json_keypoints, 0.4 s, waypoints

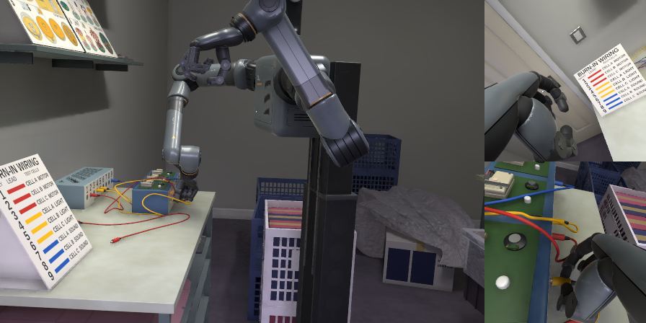R 364 -276 850, 38 -6 -92, -55 -82 -17, 0, tips 16 35 107, 25 54 109, 6 45 64, -14 43 57. L 392 440 1298, 20 -2 -98, -97 11 -20, 10, tips 18 -28 107, 26 -65 109, 6 -44 75, -13 -40 67. Base. Camera 550 1567 1307, -22 -96 -16, -98 22 4
{"right": {"points": [318.6, -269.2, 961.2, 369.8, -268.2, 852.2, 358.9, -284.6, 848.8], "thumb": [16.1, 35.0, 107.2], "index": [24.6, 54.5, 109.1], "middle": [5.6, 45.4, 63.7], "ring": [-13.6, 43.0, 56.5]}, "left": {"points": [367.8, 443.3, 1415.5, 377.0, 442.1, 1294.9, 406.3, 438.8, 1301.0], "thumb": [17.6, -27.7, 107.4], "index": [25.6, -64.8, 108.7], "middle": [5.6, -43.9, 74.6], "ring": [-13.1, -39.7, 66.9]}, "base": [0.0, 0.0, 0.000]}

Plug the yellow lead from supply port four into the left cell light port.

{"right": {"points": [330.7, -272.3, 965.5, 376.2, -268.7, 854.1, 365.2, -285.1, 850.8], "thumb": [22.1, 54.9, 95.2], "index": [23.6, 35.5, 94.1], "middle": [5.6, 45.2, 64.2], "ring": [-13.5, 42.9, 56.7]}, "left": {"points": [368.6, 443.2, 1415.3, 377.6, 442.1, 1294.7, 407.1, 438.7, 1300.7], "thumb": [17.3, -28.1, 106.7], "index": [25.5, -65.3, 108.3], "middle": [5.6, -43.9, 74.5], "ring": [-13.4, -40.5, 66.4]}}
